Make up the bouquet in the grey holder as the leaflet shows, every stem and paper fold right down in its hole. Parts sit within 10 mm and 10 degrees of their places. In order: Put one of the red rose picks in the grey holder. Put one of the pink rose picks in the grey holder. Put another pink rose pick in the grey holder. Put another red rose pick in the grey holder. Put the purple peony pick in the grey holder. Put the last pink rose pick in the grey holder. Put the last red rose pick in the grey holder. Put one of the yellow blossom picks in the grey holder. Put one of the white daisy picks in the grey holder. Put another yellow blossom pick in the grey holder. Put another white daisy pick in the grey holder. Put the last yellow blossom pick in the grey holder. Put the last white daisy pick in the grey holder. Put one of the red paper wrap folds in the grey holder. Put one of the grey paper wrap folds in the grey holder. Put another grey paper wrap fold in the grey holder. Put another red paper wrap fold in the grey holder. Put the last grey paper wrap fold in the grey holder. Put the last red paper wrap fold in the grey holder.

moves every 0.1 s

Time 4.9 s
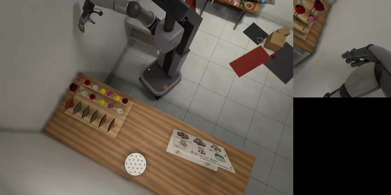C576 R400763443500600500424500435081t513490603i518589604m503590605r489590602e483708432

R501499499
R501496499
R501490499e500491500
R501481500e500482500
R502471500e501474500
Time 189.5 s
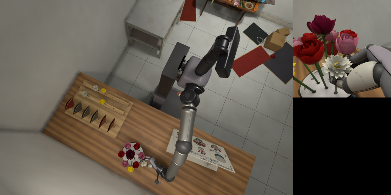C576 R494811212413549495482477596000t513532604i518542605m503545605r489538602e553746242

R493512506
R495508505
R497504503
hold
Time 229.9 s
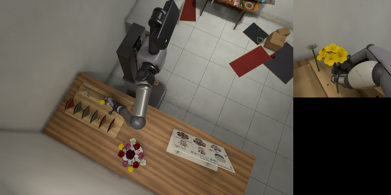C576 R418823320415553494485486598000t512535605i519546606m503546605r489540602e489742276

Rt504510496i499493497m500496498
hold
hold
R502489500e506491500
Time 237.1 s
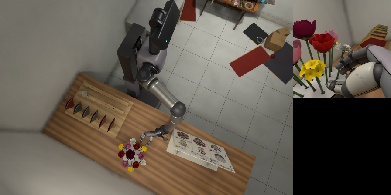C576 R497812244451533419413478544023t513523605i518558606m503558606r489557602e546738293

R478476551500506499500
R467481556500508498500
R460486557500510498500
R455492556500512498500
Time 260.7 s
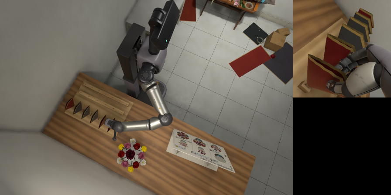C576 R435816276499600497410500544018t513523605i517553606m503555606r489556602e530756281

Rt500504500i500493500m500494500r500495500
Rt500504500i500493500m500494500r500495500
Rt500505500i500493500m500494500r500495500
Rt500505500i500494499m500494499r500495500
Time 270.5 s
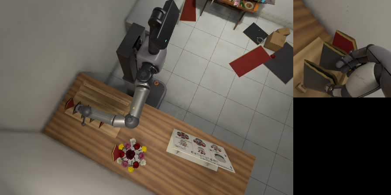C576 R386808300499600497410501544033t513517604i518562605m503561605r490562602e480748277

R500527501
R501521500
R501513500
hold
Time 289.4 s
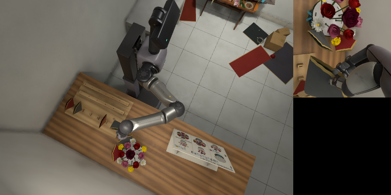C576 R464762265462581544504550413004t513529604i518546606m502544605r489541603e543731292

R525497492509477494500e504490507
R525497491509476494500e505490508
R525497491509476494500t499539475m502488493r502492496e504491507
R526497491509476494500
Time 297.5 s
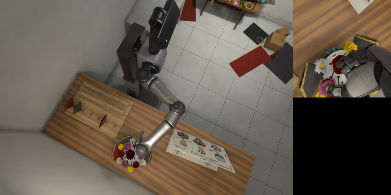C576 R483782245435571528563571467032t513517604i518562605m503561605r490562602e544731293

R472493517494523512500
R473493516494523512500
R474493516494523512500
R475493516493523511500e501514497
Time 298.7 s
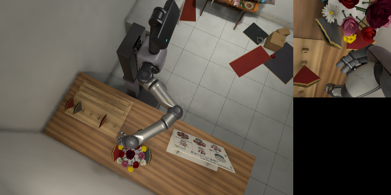C576 R459777259447557562493570429032t513517604i518562605m503561605r490562602e543743289

R478495513495523511500e488517490
R478495513495523510500e487518490
R478495513495523510500
R478495513495524510500
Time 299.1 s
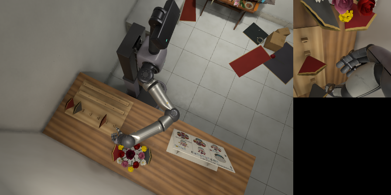C576 R453775263458556571467564431032t513517604i518562605m503561605r490562602e539748286

R477495513495524511500
R477496513495524511500
R477497513495523511500
R477497513495523510500e479514490
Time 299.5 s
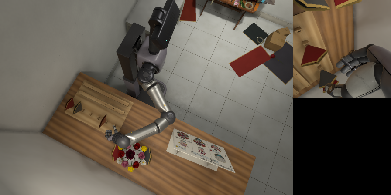C576 R446774267471556578443555439032t513517604i518562605m503561605r490562602e533751283

R476497512495523510500e475514489
R476498512495524510500
R475499511496524511500
R475500511496524511500
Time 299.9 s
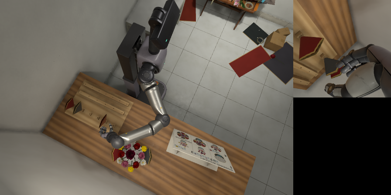C576 R439774270485557581423545454032t513517604i518562605m503561605r490562602e526755280

R474501511496524511500
R473503510496524511500
R472505509496524511500
R472508507496523511500e465510494
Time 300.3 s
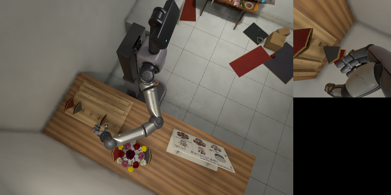C576 R430776273500560580409534475032t513517604i518562605m503561605r490562602e516758277

R472511505497523511500
R472515503497523511500
R472519502497523511500
R473524501496523511500
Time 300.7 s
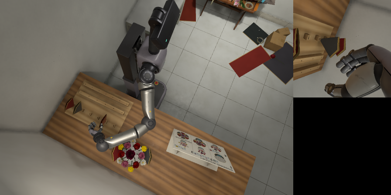C576 R422781273513563577402522498032t513517604i518562605m503561605r490562602e505760275

R474529500497524511500
R478537501497524511500
R481544502497523512500
R488551504497522512500
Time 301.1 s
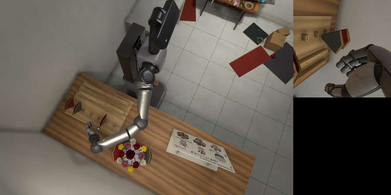C576 R415793273524567570403511523032t513517604i518562605m503561605r490562602e493761276

R493555507497521511500
R500554512497518510500e485514505
R505550516497514508500
R509542518498509505500
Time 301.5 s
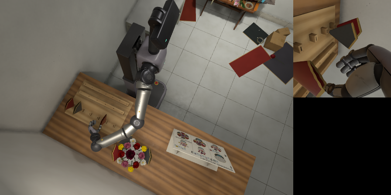C576 R414810277530572563409502541032t513517604i518562605m503561605r490562602e487765277

R511534519
R510525517
R508518514
R505511509
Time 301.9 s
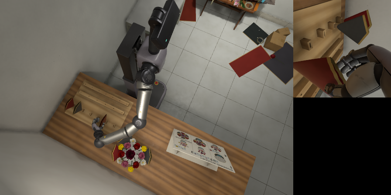C576 R417819282531572562410501544032t513517604i518562605m503561605r490562602e491768278

hold
hold
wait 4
R502499500
hold
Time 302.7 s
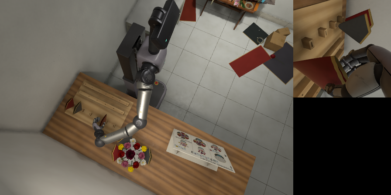C576 R417820282531572562410501544032t513517604i518562605m503561605r490562602e491769278

hold
hold
hold
R504499501t500505500i500495500m500496500r500495500
R506499501
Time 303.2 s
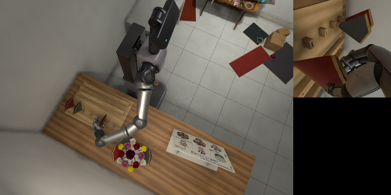C576 R418820282531572562410501544029t513519604i518560605m503560605r490560602e492769278

Ri500495500m500496500r500495500
R504499501t500504500i500495500m500496500r500495500
Ri500495500m500496500r500495500
Rt499503500i500495500m500496500r500495500
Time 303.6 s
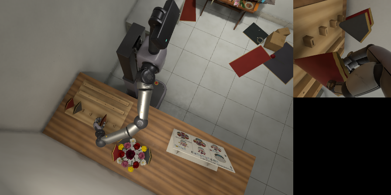C576 R419820282531572562410501544019t513523604i518554605m504555605r490554602e493769278

R501499501t499503500i500494500m500496500r500495500
Rt500503500i500494500m500496500r500495500
Rt500504500i500494500m500496500r500495500
Rt500504500i500494499m500496500r500495500
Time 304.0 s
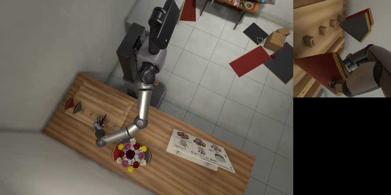C576 R419820282531572562410501544010t513527604i518548606m504550605r490548602e493769278

Rt500504500i500496500m500496500r500495500
R501498501t500499500i500499499m500496500r500495500
R501495501t500499500m500496500r500498500
R502490501i500500499m500495500r500500499
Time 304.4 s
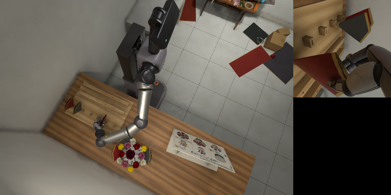C576 R419819282531572562410501544008t513526605i518547605m504546605r490545603e493769278

R502483501t500503500i500498500m500501500r500498499
R502478501t502520493i499489496m500496497r500497498
R502475500t504535482i498480490m501491494r500495498
R501474501t506542472i498474485m501486492r501494497
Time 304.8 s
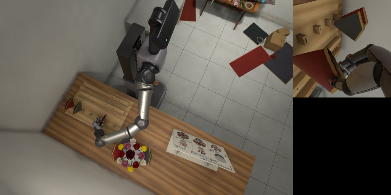C576 R419813282531573562410501544005t513529604i518547605m504546605r490543601e495767277

R500478501t506540473
R500483501t506540473i497473484m501486492
Rt505539474r500497499
Ri498471483
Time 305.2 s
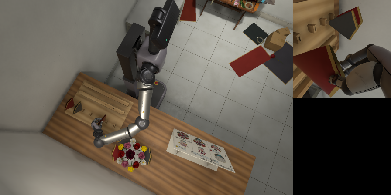C576 R419808282531572562410501544003t515531604i518548606m501545604r490541600e495766277

hold
hold
hold
R502490500499496500500
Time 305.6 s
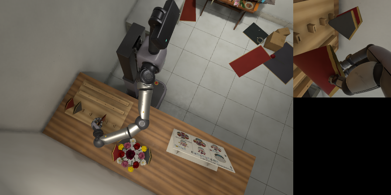C576 R419808282531572562410501544003t515531604i517548606m501545604r490540601e495766277

R503480499498492500500e512500499
R505468496497487499500t503539474m504486492e520498499
R508459493497483499500
R512454488496480499500
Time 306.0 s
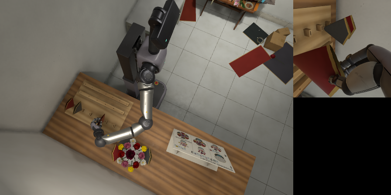C576 R420798281523574563405503531004t515531604i517548606m502545605r490541601e501765276

R515453483495477499500t502539475
R518455479495475499500
R520459477495474499500
R521464476495474500500e532491504
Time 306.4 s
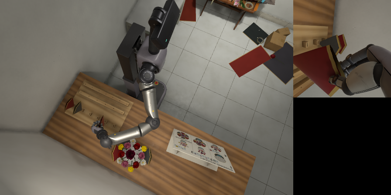C576 R425785274507577563400505504004t514531604i517548606m502546605r490541601e511761276

R521468476495474500500e532493506
R521472477495474500500
R521475478495474501500
R521477478495474501500t501538475i498470482
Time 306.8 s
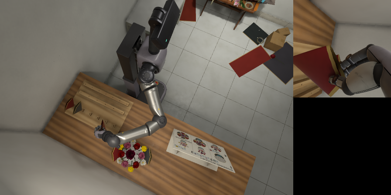C576 R431776266489581558403505475004t514531604i517548606m502546605r490541601e521758278

R520479479495474502500
R520480479495475502500
R519482480495475502500e526491511
R519483480496474503500
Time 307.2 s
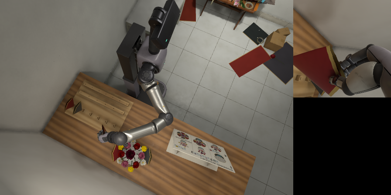C576 R436770259472583548414501449004t514530604i518547606m502546605r489541601e530755282

R519483481496474503500
R519484482496474504500
R519484482495474504500
R518485482495474504500e520488512
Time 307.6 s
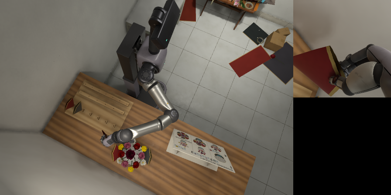C576 R442765252457584534432495427004t514530604i518547606m502546605r489541601e538751286

R518485482496474505500
R518486483496475505500t501538475m502484490r501498500
R518486483496475506500
R519486483496475506500
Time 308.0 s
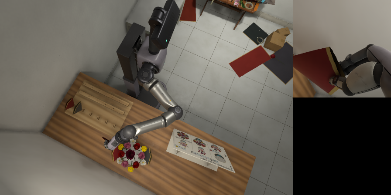C576 R447761246445582517456488411004t513530604i518546606m504546605r490542602e544747290

R519485482497475507500m501485491r501496498e512492510
R519486482497475507500e509494508
R520486480498474508500e506496506
R521486480498475509500e504497505
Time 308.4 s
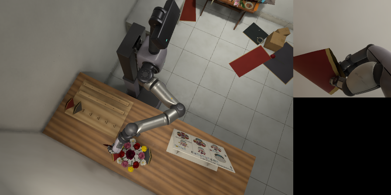C576 R453757239437578498483484403004t512530604i518546605m502546605r490543602e547744292

R522485479499475509500i498472483m503484490e504499504
R523485478500475510500
R524485476501475510500
R526485473502476511500
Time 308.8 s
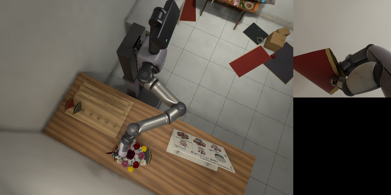C576 R460752231432571480511484402004t512530604i518546605m502546605r490543602e548744294

R528485471504477512500
R531485468507478513500e498501498
R534485464509479513500e496502496
R537487459513481512500e492499493
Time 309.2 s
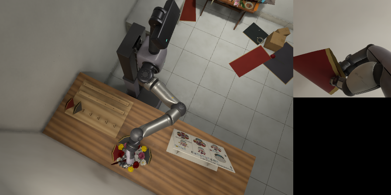C576 R469747219429563469536494407004t512530604i518546605m502546605r490543602e548744294

R540491455516484512500e489495491
R542497451519487510500e484495487
R544505448521490509500e479495484
R542517449522493506500e471497478
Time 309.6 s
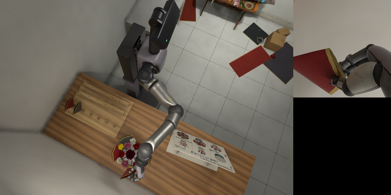C576 R483747203426562472548518414004t512530604i518546605m502546605r490543602e544743290

R539530452522496504500e465498475
R533544460522498502500e462503476
R526556468520499500500e461507478
R518564480518500499500e465512481
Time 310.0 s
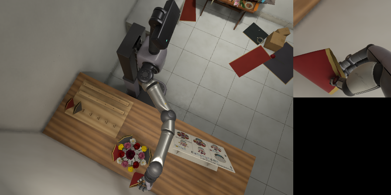C576 R493761191425565486549539422004t512530604i518546605m502546605r490543602e533743283

R511567490516500498500e471518487
R505563499513500497500e480520492
R500557505511500497500e487522496
R497548509508500497500
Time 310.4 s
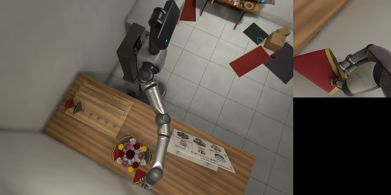C576 R494781190427568495550549428004t512530604i518546605m502546605r490543602e526749279

R496539511507500498500
R496529511t503538477r500495497
R497521509
R498513507
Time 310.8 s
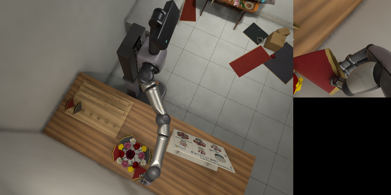C576 R493791193428569499550552431004t512529604i517546605m502546605r489542602e526754280

hold
hold
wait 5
R499498502
hold
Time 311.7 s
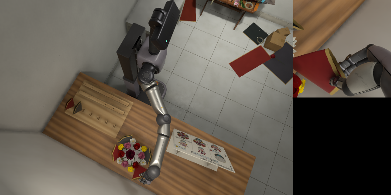C576 R493792193428569499550552431004t512529604i517546605m502546605r489542602e527755280

Rt503539476m502483489r501496499
hold
hold
R502505494m501484490r502494498
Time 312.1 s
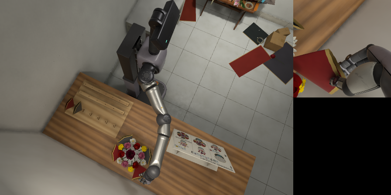C576 R493792193428569499550552431004t512529604i517546605m504546605r489542602e527755280

R504511488
R504511489
R502508494
R501505500
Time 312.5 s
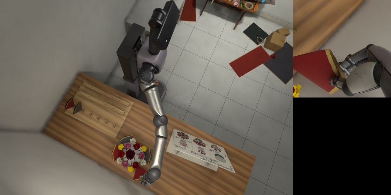C576 R494795190428569499550552431004t512529604i518546605m503546605r490542603e522755278

R499506505r501493496
R498507507
R497509508
R496510510
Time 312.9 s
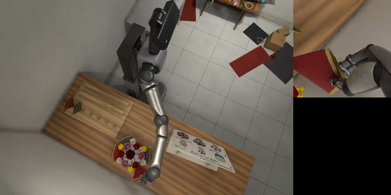C576 R493798191428569499550552431004t512529604i517546605m503546605r489542602e524757279

R496511513
R495512516
R494513516
R495511513
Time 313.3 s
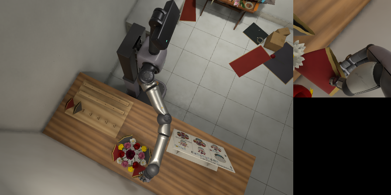C576 R492801195428569498550551431004t512529604i517546605m503546605r489541602e529759281

R496508510
R498504507
hold
R499500503
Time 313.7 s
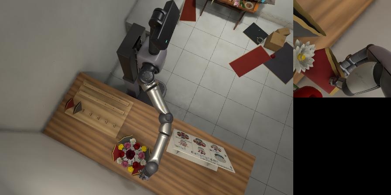C576 R491803197428569499550552431004t512529604i517546605m503545605r489541602e531761283

Ri498472482m501485491r501495498
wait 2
R499500502t500522491i499485493m501492496r501498499
R500499502t500501500i499500500m501500500r500500499
Rt500499500i500502500m500502500r500502500
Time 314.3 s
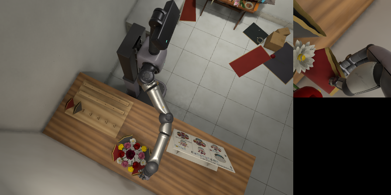C576 R491803197428569498550552431006t513528604i517547606m504546605r489541602e532761283

R501498502t500498500i500503500m500503500r500503500
R504494501t500497499i500503499m499503499r500505500
R509489501t500493500i500508500m500508500r499513501e501499500
R516482500t500488500i500513499m500513500r500517500
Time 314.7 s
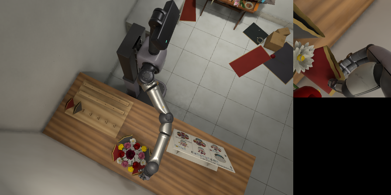C576 R492802197428569499550552431013t513525604i517551605m503550605r489546602e532760283

R521475501t500491501i500511500r501513500
R519467503499502499500t500495500i500506500r501510500
R512461508497504498500t500499500
R498458519495507498500e520485511
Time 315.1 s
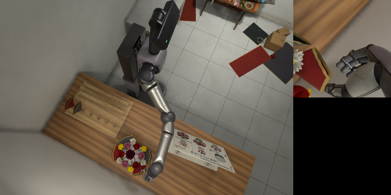C576 R498793197428570499550551430032t513517604i517562605m504561605r490561602e535756284

R485458530493509497500e524489514
R471462541491511496500e527491518
R461467548490513496500e524493517
R454474552488516495500e520493515
